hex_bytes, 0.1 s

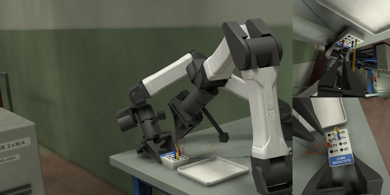R 26 477 1390, 26 84 -48, -88 -1 -48, 60. L 67 402 1361, -58 64 50, -65 0 -76, 13. Camera 491, -2 20 98, 100 9 0

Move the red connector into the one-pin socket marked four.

80080080080080080056F7FE81C81C80F7AD808FFF
